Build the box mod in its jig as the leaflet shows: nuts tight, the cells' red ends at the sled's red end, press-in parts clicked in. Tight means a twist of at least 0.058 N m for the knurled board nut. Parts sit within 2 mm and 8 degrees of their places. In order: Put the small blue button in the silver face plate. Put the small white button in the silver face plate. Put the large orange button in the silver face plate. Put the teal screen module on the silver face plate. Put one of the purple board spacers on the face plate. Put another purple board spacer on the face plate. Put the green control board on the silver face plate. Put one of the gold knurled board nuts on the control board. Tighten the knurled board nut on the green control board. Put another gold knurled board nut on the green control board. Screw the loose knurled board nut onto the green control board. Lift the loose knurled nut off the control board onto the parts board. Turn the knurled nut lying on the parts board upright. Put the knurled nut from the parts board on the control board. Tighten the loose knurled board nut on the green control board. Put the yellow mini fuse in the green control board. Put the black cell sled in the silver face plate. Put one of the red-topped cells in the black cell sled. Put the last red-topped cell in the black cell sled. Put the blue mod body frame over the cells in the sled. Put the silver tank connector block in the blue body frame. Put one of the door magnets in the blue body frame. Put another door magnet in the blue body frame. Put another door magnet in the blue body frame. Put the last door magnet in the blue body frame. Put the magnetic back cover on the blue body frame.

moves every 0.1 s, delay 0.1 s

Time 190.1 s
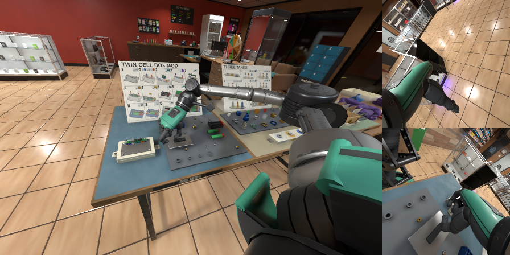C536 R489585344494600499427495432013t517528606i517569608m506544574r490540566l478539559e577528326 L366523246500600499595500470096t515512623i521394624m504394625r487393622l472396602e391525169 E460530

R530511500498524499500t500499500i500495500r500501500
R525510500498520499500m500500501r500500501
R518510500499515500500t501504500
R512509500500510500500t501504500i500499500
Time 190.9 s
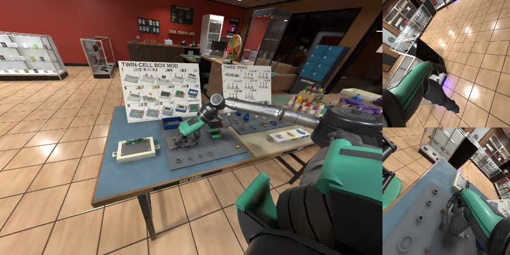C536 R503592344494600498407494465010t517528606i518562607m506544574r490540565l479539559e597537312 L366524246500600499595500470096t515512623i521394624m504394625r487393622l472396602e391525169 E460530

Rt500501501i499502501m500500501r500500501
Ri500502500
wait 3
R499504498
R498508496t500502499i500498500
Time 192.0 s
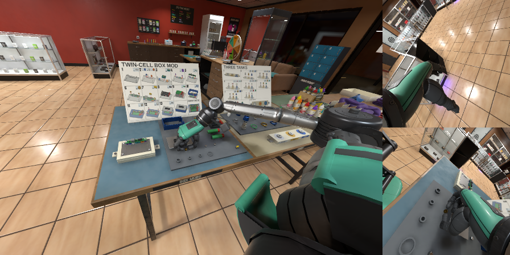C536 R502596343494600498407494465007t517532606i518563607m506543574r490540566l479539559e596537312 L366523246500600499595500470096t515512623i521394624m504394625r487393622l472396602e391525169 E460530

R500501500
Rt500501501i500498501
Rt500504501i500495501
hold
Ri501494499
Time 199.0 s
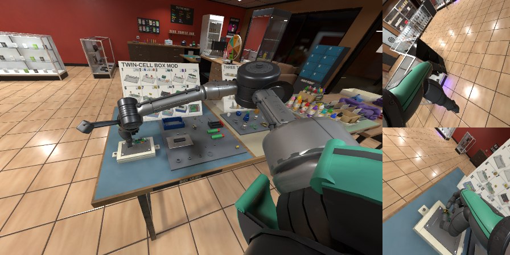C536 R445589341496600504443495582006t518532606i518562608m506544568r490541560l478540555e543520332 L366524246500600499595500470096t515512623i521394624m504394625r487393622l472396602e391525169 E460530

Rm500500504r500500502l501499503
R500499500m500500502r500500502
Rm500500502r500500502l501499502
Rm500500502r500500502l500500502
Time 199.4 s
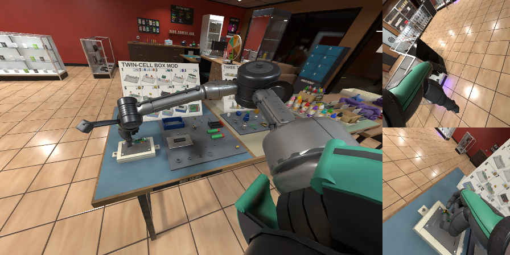C536 R444588341496600504443495582006t518532606i518562608m506543572r490541564l479539558e543520332 L366524246500600499595500470096t515512623i521394624m504394625r487393622l472396602e391525169 E460530

hold
Rr500500501
Rr500499501
Rm500500501
hold
Rt499502500i500498500
Rt500505500i501495500
Rt500505500
Ri501495500
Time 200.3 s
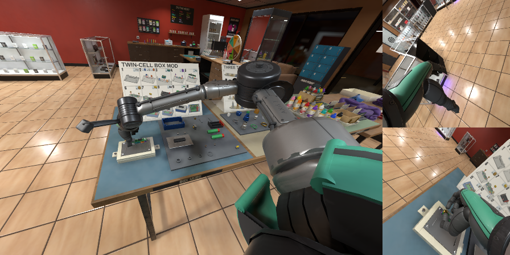C536 R444588341496600504443495582003t517533606i518560608m507543574r490540566l478539560e543520332 L366524246500600499595500470096t515512623i521394624m504394625r487393622l472396602e391525169 E460530

Rt500497500i500495500
Rt500498499i500499499
Rt500501498i500498498m500500499r500500499l501500499
Rt500503498i500498498m500500497r500500497l501500497
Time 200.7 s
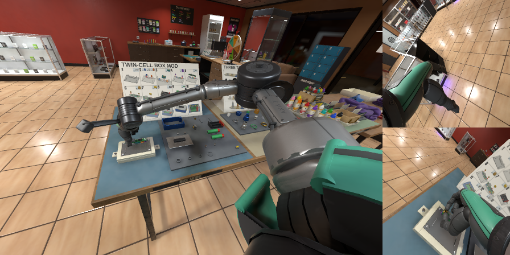C536 R444588341496600504443495582002t518533606i519556608m507543574r490540566l478539560e543520332 L366524246500600499595500470096t515512623i521394624m504394625r487393622l472396602e391525169 E460530

Rt500504499i500497499
Rm500500497r500500497l501500497
Ri501496498m500500497r500500497l501500498
Ri501496498m500500497l500500498
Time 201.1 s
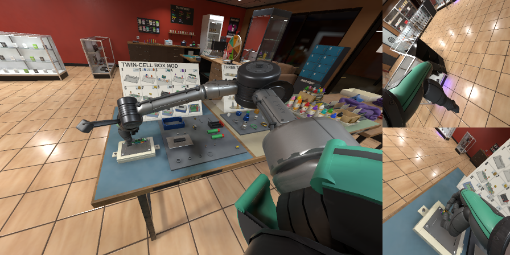C536 R444588341496600504443495582000t517535606i519555608m507543571r490540563l479539557e543520332 L366524246500600499595500470096t515512623i521394624m504394625r487393622l472396602e391525169 E460530

Rt501503499m500500497r500501497l500501498
Rm500500497
hold
Rm500501498r500501499l500501499
hold
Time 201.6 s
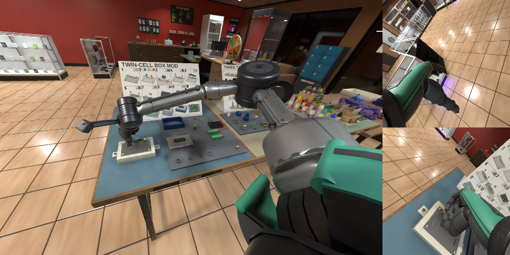C536 R444588341496600504443495582000t518535606i519555607m507544566r490541559l479540554e543520332 L366524246500600499595500470096t515512623i521394624m504394625r487393622l472396602e391525169 E460530

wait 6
Ri500498499m500500501r500500501l500500501
Rt500499500i500504500m500500502r500500502l500500502
Rt500498500i501505500m500500503r500499503
Rt497498500i503503500m500500503l500499502
Rt494499500i506500500m500500503r500500502
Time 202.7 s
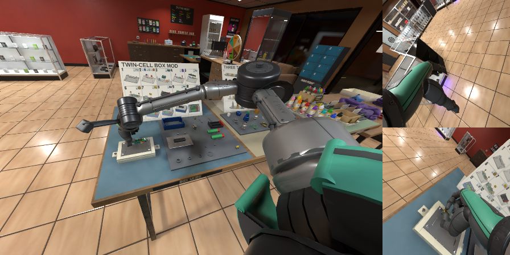C536 R444588341496600504443495582004t517533606i520559608m507544568r490541561l478541555e543520332 L366524246500600499595500470096t515512623i521394624m504394625r487393622l472396602e391525169 E460530

Rt492501500i507498500r500500502l501500502
Rt494502500i505497500m500500502
Rt498503500i502496500
Rt502505499i498494499r500500501l500500501
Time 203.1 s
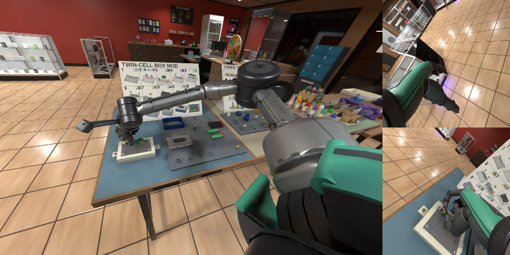C536 R444588341496600504443495582002t510534606i527557608m507544571r490541563l479540557e543520332 L366524246500600499595500470096t515512623i521394624m504394625r487393622l472396602e391525169 E460530

Rt504506499i496493498m500500501
Rt504505499i496495498r500500501
Rt504503499
hold
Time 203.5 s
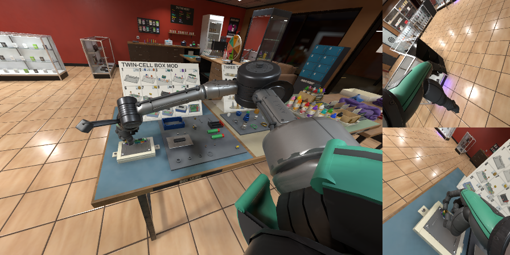C536 R444588341496600504443495582000t512537607i525554608m507544572r490541564l478540558e543520332 L366524246500600499595500470096t515512623i521394624m504394625r487393622l472396602e391525169 E460530

Rt504503498i497496497
Rt505503498i497496497r500500501l500500501
Ri496496497m500500501
Rt505504498
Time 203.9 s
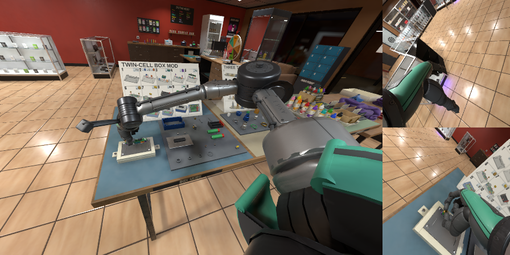C536 R444588341496600504443495582000t516535607i521555608m507544572r490541565l478540559e543520332 L366524246500600499595500470096t515512623i521394624m504394625r487393622l472396602e391525169 E460530

hold
Rt504505498i500496498
Rt502499500i500501500
Ri499504500
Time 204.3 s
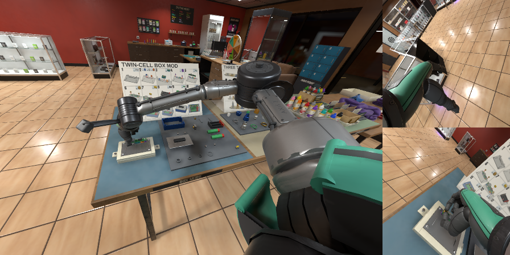C536 R444588341496600504443495582000t519535607i519555608m507544573r490541565l478540559e543520332 L366524246500600499595500470096t515512623i521394624m504394625r487393622l472396602e391525169 E460530

Rt501497499i499505499
Rt499498499i500503499
Rt495499500i504501500
Rt491501500i507498500
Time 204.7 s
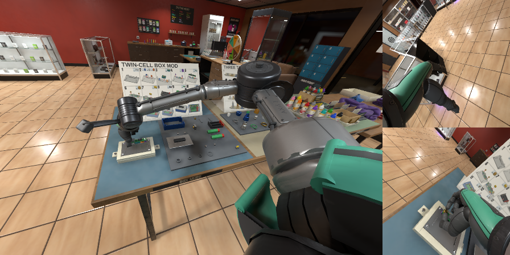C536 R444588341496600504443495582005t519532606i519559607m507544573r490541565l478540559e543520332 L366524246500600499595500470096t515512623i521394624m504394625r487393622l472396602e391525169 E460530

Rt491502500i508497500
Rt495503500i505496500
Rt500504499i500495499
Rt503506499i496493498
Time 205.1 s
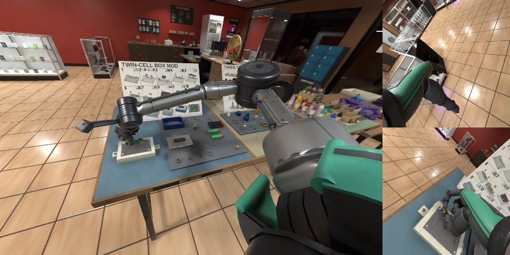C536 R444588341496600504443495582000t510535606i527555607m507544573r490541565l478540559e543520332 L366524246500600499595500470096t515512623i521394624m504394625r487393622l472396602e391525169 E460530

Rt504506499i496494498
Rt504504500
Ri497496498
Rt505503499
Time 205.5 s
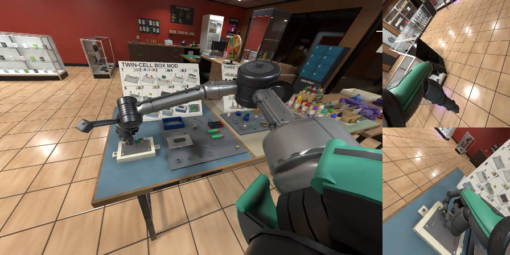C536 R444588341496600504443495582000t512537607i525554608m507544573r490541565l478540559e543520332 L366524246500600499595500470096t515512623i521394624m504394625r487393622l472396602e391525169 E460530

Rt505503498i497496497
Rt505503498i497496497
Rt505504497i497496497
Rt505504498
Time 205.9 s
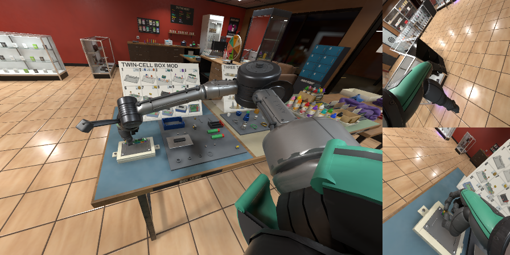C536 R444588341496600504443495582000t515535607i521554608m507544573r490541565l478540559e543520332 L366524246500600499595500470096t515512623i521394624m504394625r487393622l472396602e391525169 E460530

Ri499496498
hold
Rt502499500i499502500
Rt502498500i499505500
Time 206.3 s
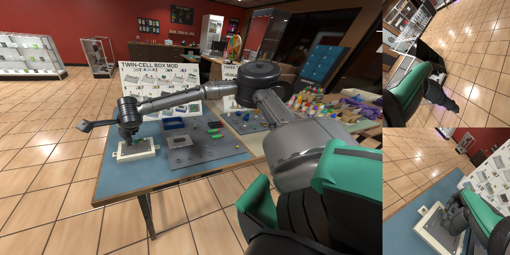C536 R444588341496600504443495582000t518535606i519555608m507544573r490541565l478540559e543520332 L366524246500600499595500470096t515512623i521394624m504394625r487393622l472396602e391525169 E460530

Rt501497499
Rt497499500i503503500
Rt492500500i506500500
Rt490502500i508497499
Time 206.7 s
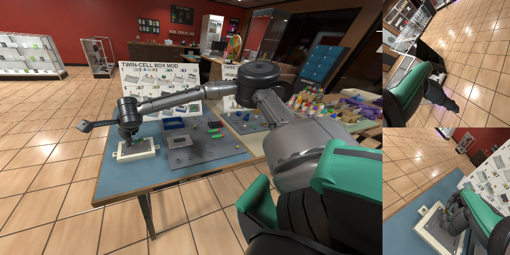C536 R444588341496600504443495582005t518532606i520560608m507544573r490541565l478540559e543520332 L366524246500600499595500470096t515512623i521394624m504394625r487393622l472396602e391525169 E460530

Rt493502500i506496499
Rt498503500i502495499
Rt502505499i497494499
Rt504507499i496493499
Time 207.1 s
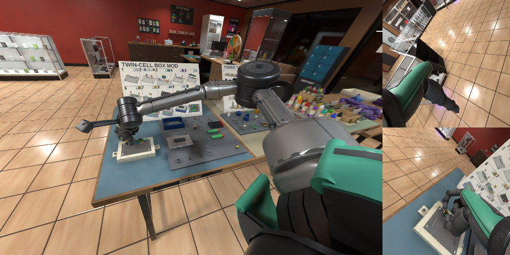C536 R444588341496600504443495582000t510535606i527555607m507544573r490541565l478540559e543520332 L366524246500600499595500470096t515512623i521394624m504394625r487393622l472396602e391525169 E460530

Rt504505499
Ri497496498
Rt505503498
hold
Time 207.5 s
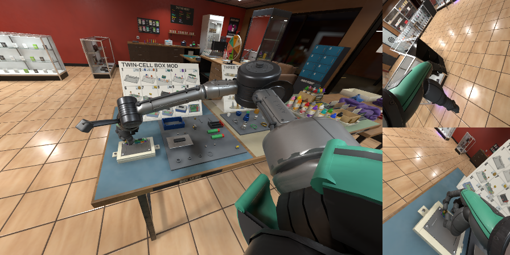C536 R444588341496600504443495582000t512536607i524554608m507544573r490541565l478540559e543520332 L366524246500600499595500470096t515512623i521394624m504394625r487393622l472396602e391525169 E460530

Rt505503498i497496497
Rt505504498i496497497
Rt505504498
Rt505504498
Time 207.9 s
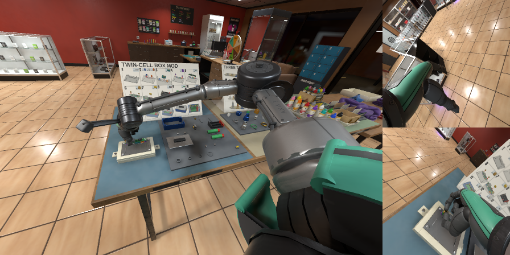C536 R444588341496600504443495582000t517535607i519555608m507544573r490541565l478540559e543520332 L366524246500600499595500470096t515512623i521394624m504394625r487393622l472396602e391525169 E460530

Ri500496498
Rt502499500i500501500
Rt501498499i499504500
Rt501497499i500505500
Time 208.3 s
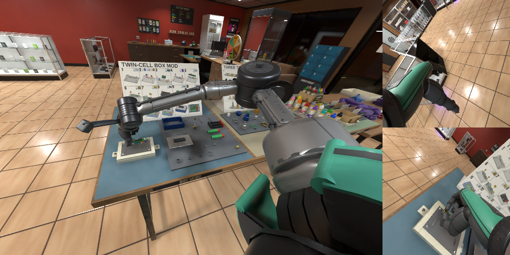C536 R444588341496600504443495582001t519534607i519556608m507544573r490541565l478540559e543520332 L366524246500600499595500470096t515512623i521394624m504394625r487393622l472396602e391525169 E460530

Rt498498500i501503500
Rt494500500i505501500
Rt491501501i508498500
Rt491502500i507497500
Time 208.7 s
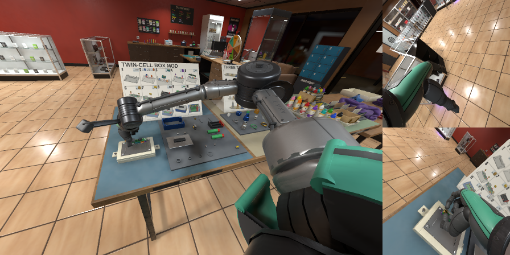C536 R444588341496600504443495582005t516532606i522559608m507544573r490541565l478540559e543520332 L366524246500600499595500470096t515512623i521394624m504394625r487393622l472396602e391525169 E460530

Rt495503500i503496500
Rt501505499i499494499
Rt504507499i496493498
Rt505505499
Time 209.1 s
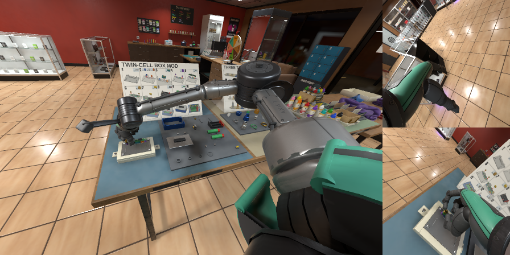C536 R444588341496600504443495582000t511536606i526554607m507544573r490541565l478540559e543520332 L366524246500600499595500470096t515512623i521394624m504394625r487393622l472396602e391525169 E460530

hold
Ri497496498
Rt504503498
Rt505503498i497496497
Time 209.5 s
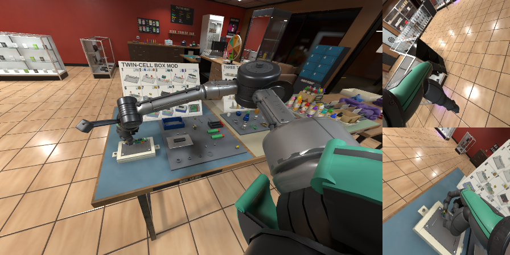C536 R444588341496600504443495582000t513537607i524554608m507544573r490541565l478540559e543520332 L366524246500600499595500470096t515512623i521394624m504394625r487393622l472396602e391525169 E460530

Rt505503498i497496497
Rt505504498i497496497
Rt504504498
Rt504504498
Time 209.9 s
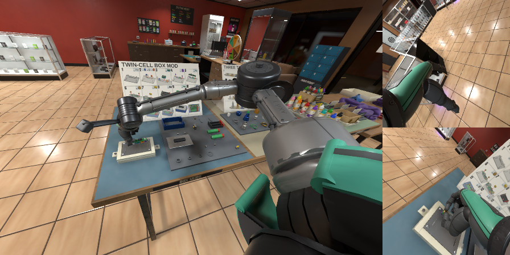C536 R444588341496600504443495582000t517535607i519555608m507544573r490541565l478540559e543520332 L366524246500600499595500470096t515512623i521394624m504394625r487393622l472396602e391525169 E460530

Rt502499500i500500499
Rt502498500i500503500
Rt502497500i499505500
Rt500498500i500504500
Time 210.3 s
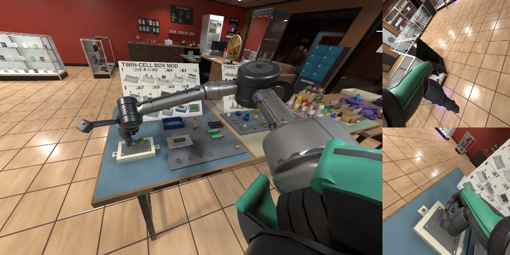C536 R444588341496600504443495582003t519533606i519558608m507544573r490541565l478540559e543520332 L366524246500600499595500470096t515512623i521394624m504394625r487393622l472396602e391525169 E460530

Rt496499500i504502500
Rt492501500i507499500
Rt490502500i508497500
Rt494503499i505496499
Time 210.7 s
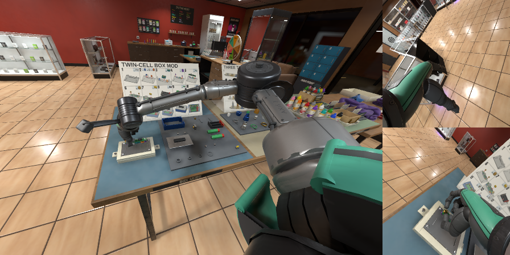C536 R444588341496600504443495582004t512533607i525559608m507544573r490541565l478540559e543520332 L366524246500600499595500470096t515512623i521394624m504394625r487393622l472396602e391525169 E460530

Rt499504499i501495499
Rt503506499i497493498
Rt504506499i496493498
hold
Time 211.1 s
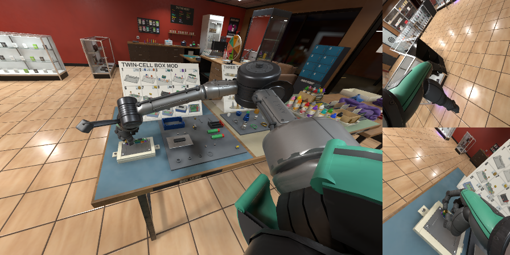C536 R444588341496600504443495582000t511537606i526553607m507544573r490541565l478540559e543520332 L366524246500600499595500470096t515512623i521394624m504394625r487393622l472396602e391525169 E460530

Rt504503499i497496498
Ri496497498
Rt505503498
Rt505503498i496496498
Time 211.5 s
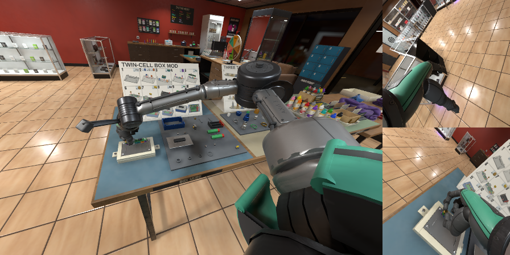C536 R444588341496600504443495582000t513536607i523554608m507544573r490541565l478540559e543520332 L366524246500600499595500470096t515512623i521394624m504394625r487393622l472396602e391525169 E460530

Rt505504498
Rt505504498i498496498
hold
Rt504504498
